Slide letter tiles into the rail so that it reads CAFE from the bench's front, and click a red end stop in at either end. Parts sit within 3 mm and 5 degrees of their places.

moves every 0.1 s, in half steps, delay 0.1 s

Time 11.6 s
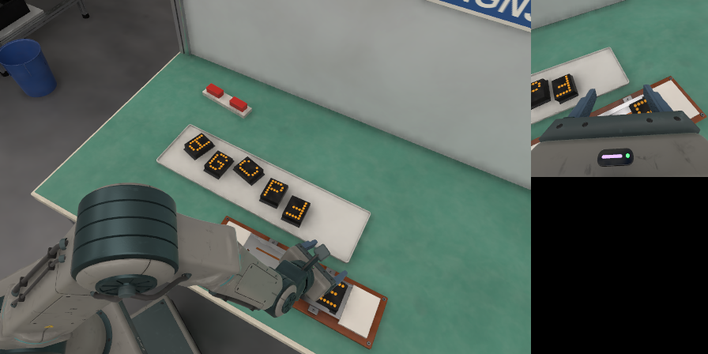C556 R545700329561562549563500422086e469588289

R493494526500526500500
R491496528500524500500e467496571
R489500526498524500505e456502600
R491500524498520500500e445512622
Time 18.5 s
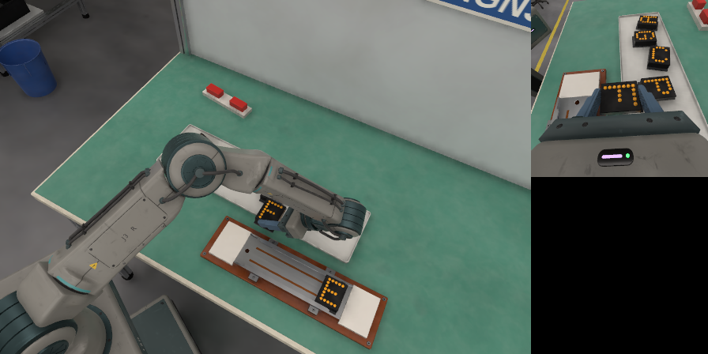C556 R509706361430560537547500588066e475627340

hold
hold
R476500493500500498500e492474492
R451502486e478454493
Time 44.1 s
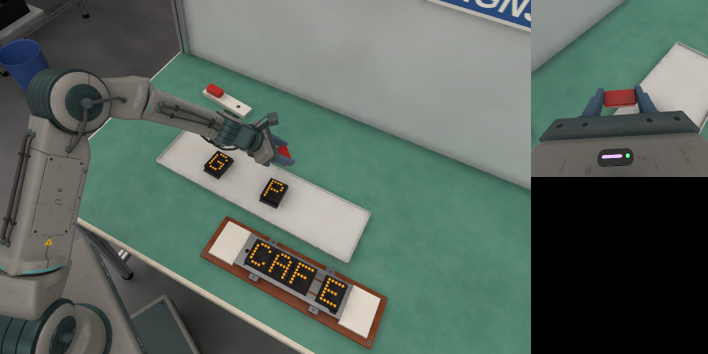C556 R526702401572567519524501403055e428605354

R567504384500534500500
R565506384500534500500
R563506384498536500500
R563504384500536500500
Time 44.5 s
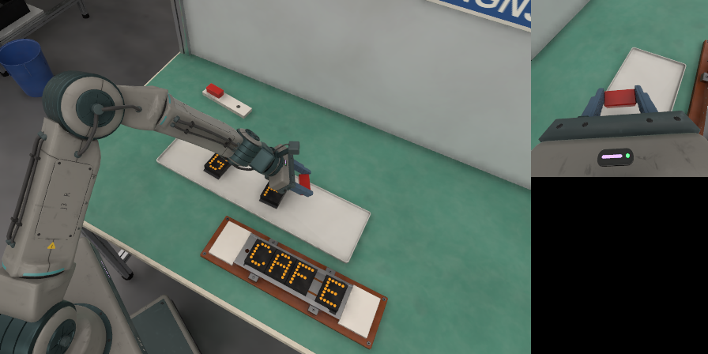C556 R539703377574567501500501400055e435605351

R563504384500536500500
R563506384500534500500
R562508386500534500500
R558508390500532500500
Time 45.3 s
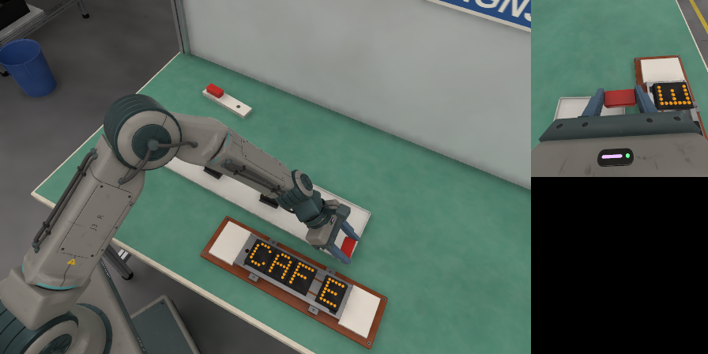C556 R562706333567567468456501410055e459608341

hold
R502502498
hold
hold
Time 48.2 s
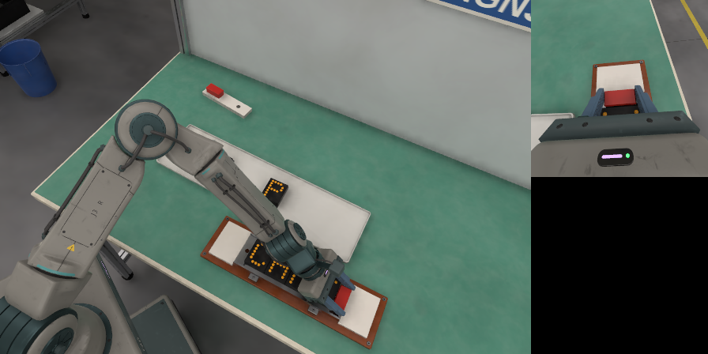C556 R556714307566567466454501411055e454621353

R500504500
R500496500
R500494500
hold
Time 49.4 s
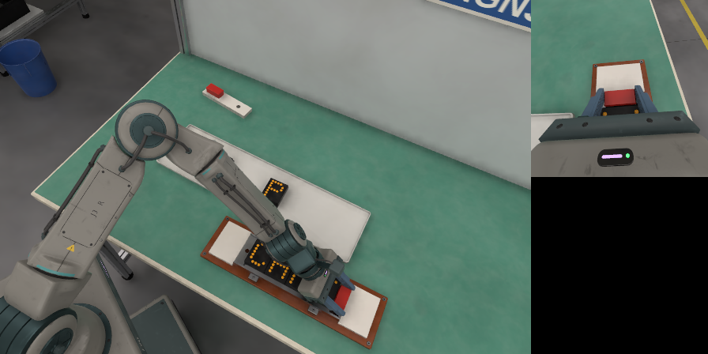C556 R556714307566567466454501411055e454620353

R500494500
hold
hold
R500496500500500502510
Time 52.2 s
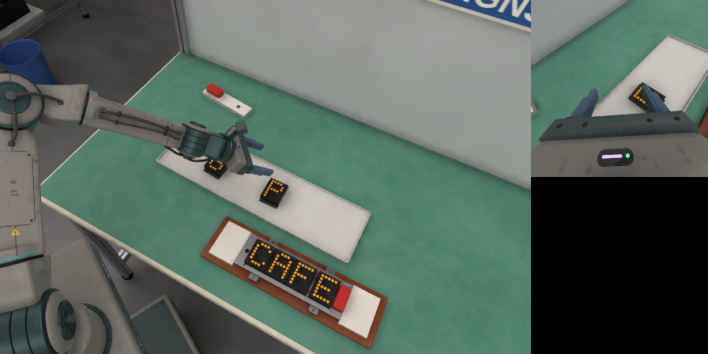C556 R507702400575562525531501405080e393619363

R433506617502472498500
R433506617502470498500
R431506617502470498500
R431506617502470498500
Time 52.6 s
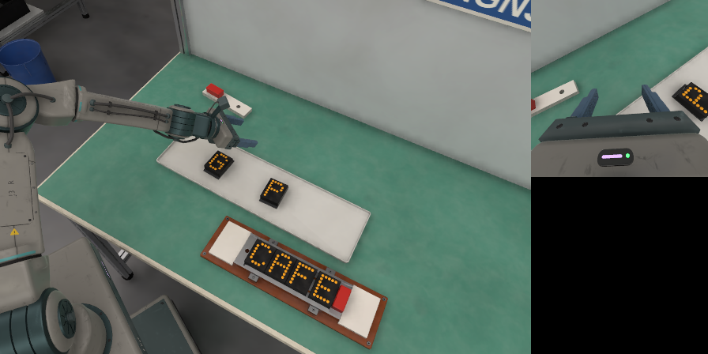C556 R494703425569560540550501413080e388622363

R433504616502472498500
R433506616502472498500
R431506615502470498500
R431506615502470498500
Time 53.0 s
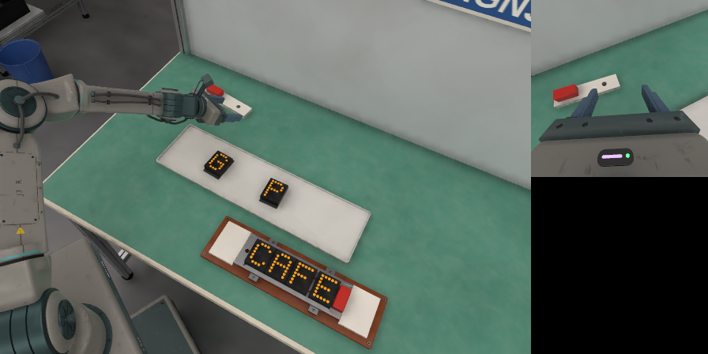C556 R480704449560559554566501425080e390625364

R434508612504472498500
R442510600504476498500
R451514582502480500500
R468508557502488500500
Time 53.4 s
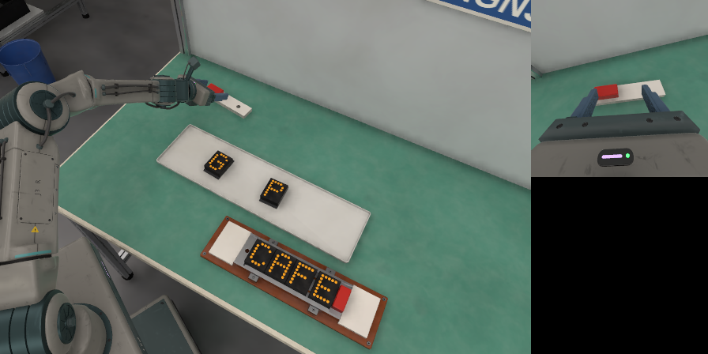C556 R467706471551557565579501438080e397628367

R485506533500494500500
R491506516500496500500
R500500504
hold
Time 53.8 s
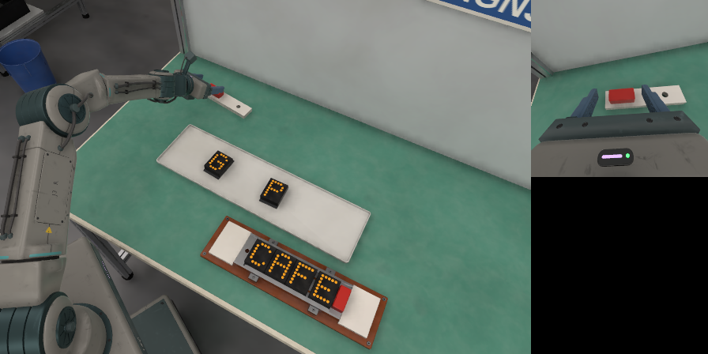C556 R464707478548556567581501442080e406630369

hold
R510516508500500500497
R517532517500500500496
R517540517
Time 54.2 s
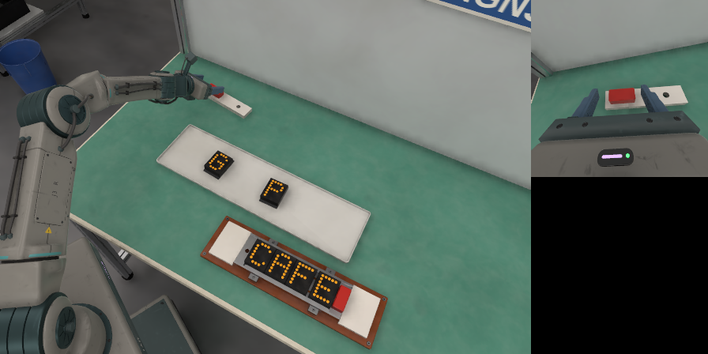C556 R464709479547556568582501442076e406631369

R510532510500500500489
R502520504
R500508502500500500479
R500502500
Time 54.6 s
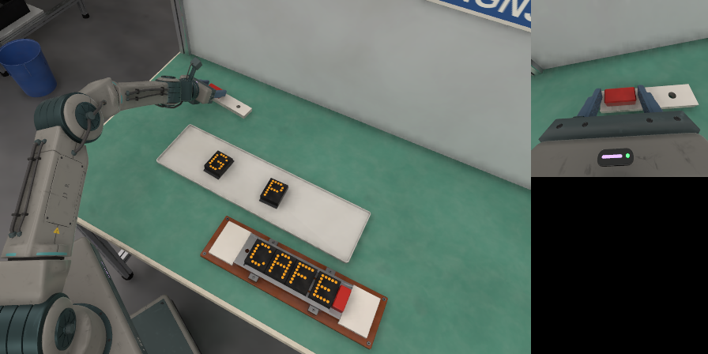C556 R467715481548557567581501442055e409637371

hold
hold
R500498500
R500490500
R500480498
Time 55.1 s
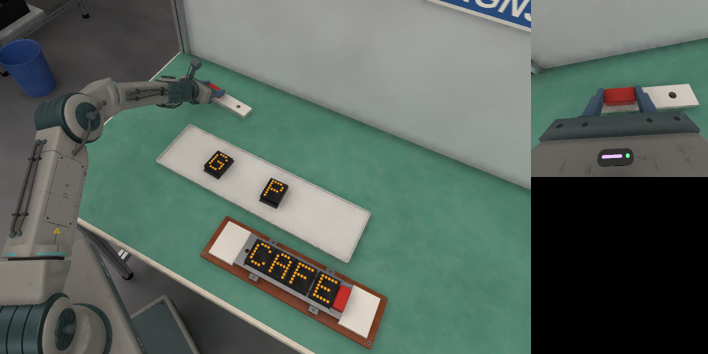C556 R466715481548557567581501442055e409637371

R505464486500504500500
R507456470500510500500
R512456444500518500500
R519468415500526500500
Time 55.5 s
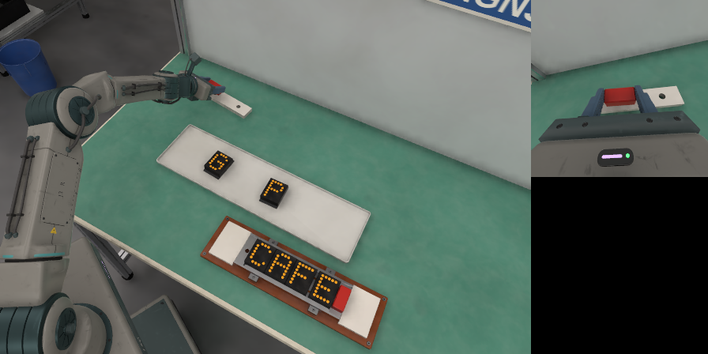C556 R467708477550556565579501438055e409631369

R526480387500534498500
R529488369500540498500e425462473
R529492361500544500500e439462472
R531492359498544500500e459460470
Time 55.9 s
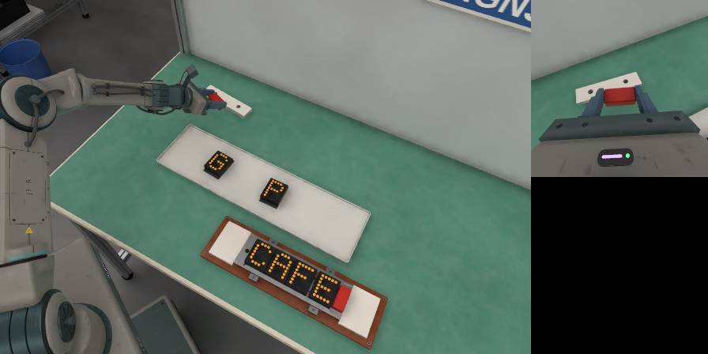C556 R472704453564556552562501422055e395622364

R531494359498544500500e473460471
R531496359498544500500e483460473
R530498359500544500500e491462476
R528498357500544500500e495468478
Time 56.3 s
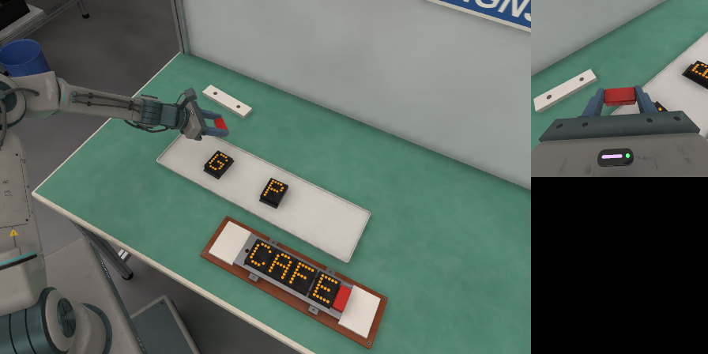C556 R478703425577557530536501407055e387614359

R528502357498544500500
R528504359498544500500
R526506359498544500500
R524506359498544500500
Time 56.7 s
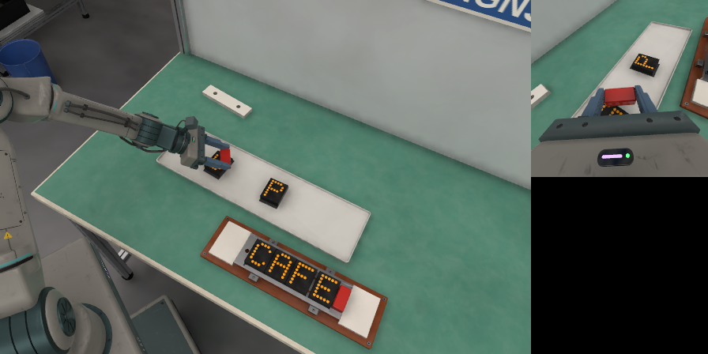C556 R483703396582557506506501400055e386608354

R524508357498544500500
R526508359500544500500
R524508359500542500500e518494501
R521508363500540500500
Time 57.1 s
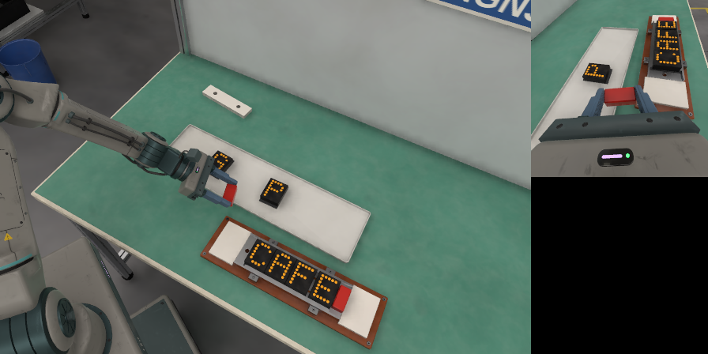C556 R487705367580557481476501403055e389605353

R517512381498534500500
R516514403498528500500
R511514434500518500500
R505512462
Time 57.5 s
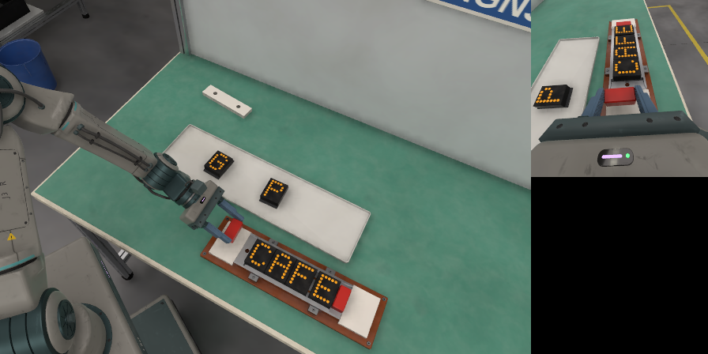C556 R490707344574557463455500411055e393605354

R501506484500502500500
R500502496
hold
hold
hold
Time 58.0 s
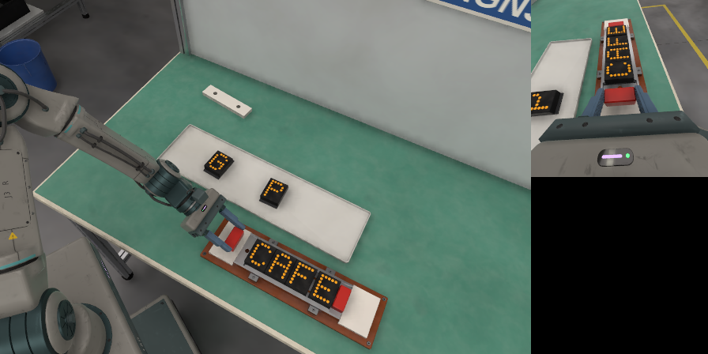C556 R490709341573557462454500411055e394606355

R512504494
R524510489
R533514483
R531514483
R527510487
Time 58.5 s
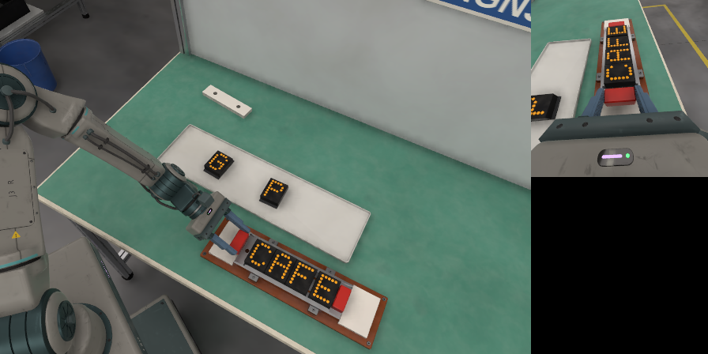C556 R494711339573557462454500411055e396609358

R520508491
R514506493
R508504494
R504506496
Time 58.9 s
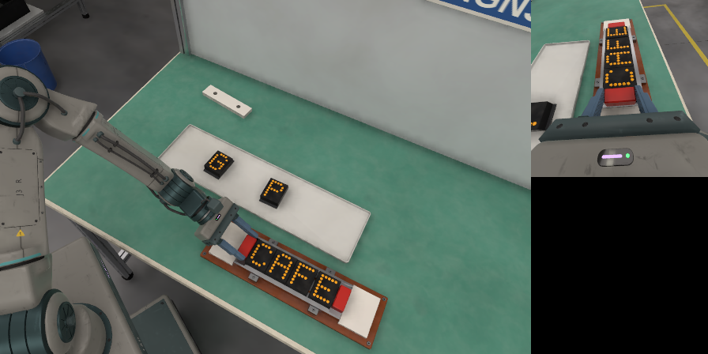C556 R499712337573557462454500411055e398613360

R500506500
hold
hold
R500500500
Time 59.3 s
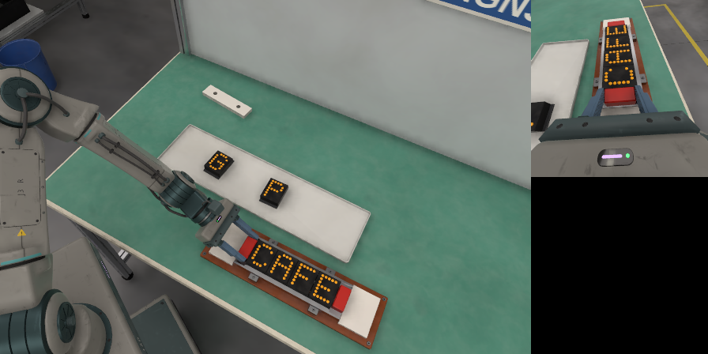C556 R499713337573557462454500411055e398614361

hold
R500502500
R500508500
R500516500
R500516500
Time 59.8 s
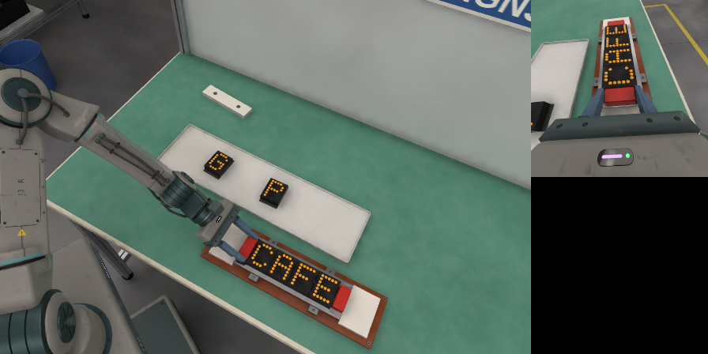C556 R499714337573557462454500411055e398615361

hold
R502506500
R502498500
R502496500
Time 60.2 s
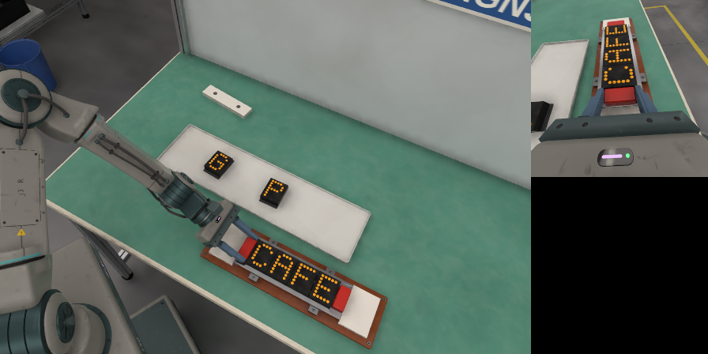C556 R499714337573556462454500411055e398615362

hold
hold
R500496500500500500510
R500498500500500500513
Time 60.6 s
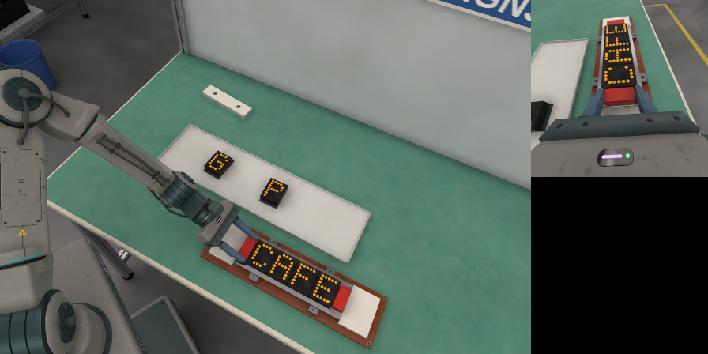C556 R499714337573557462454500411055e398615361

hold
R500500500
R500492500
R498478500500500500504
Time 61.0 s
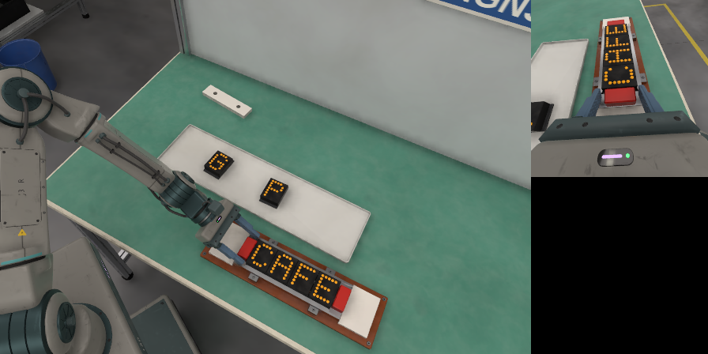C556 R499714337573557462454500411068e398614361

R490456506
R480436511500500500508
R465422519
R457416520500500500507
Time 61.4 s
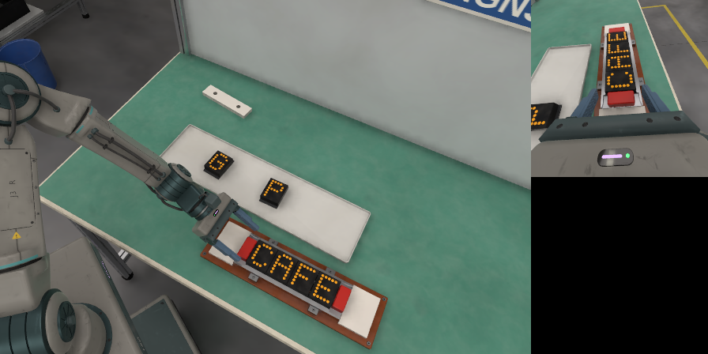C556 R497706338573557462454500411080e398605355

R453414524e481424417
R455418522500502498503e483436421
R463438519e490454440
R476458511e498470460
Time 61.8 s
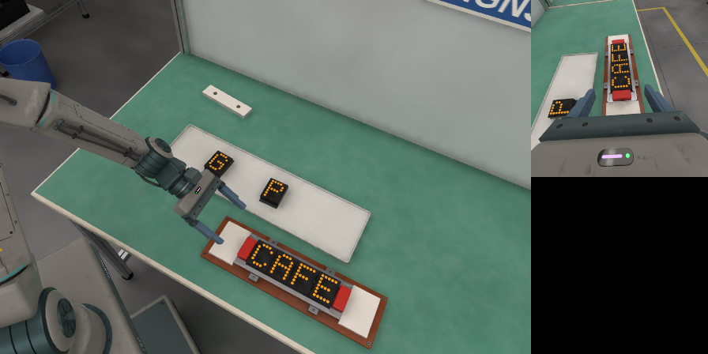C556 R488688343573557462454500411090e395588338

R490480508498500500500e499486482
R496492502e498496494
R500500500
hold
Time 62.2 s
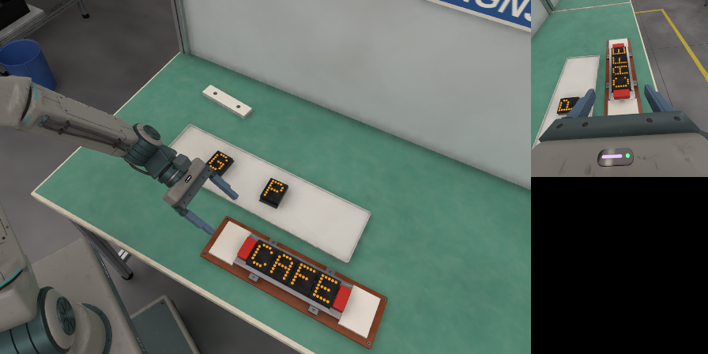C556 R485683344573557462454500411090e394584332

hold
hold
hold
hold
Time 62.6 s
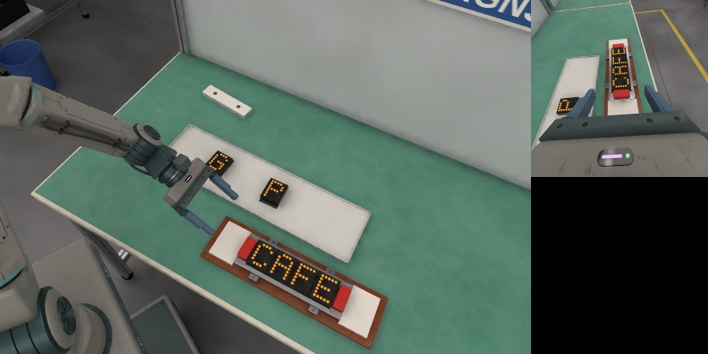C556 R485683344573557462454500411090e394584332

hold
hold
hold
hold
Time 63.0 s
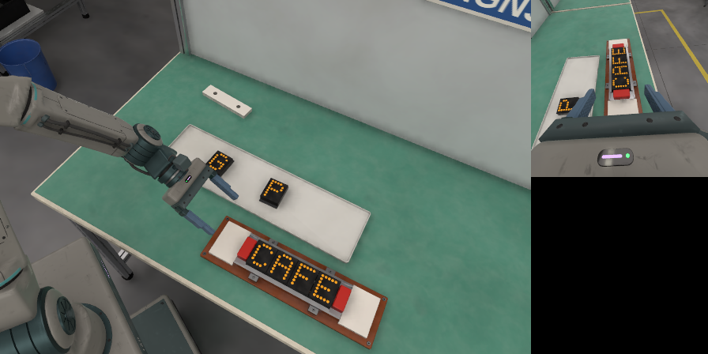C556 R485683344573557462454500411090e394584332

done
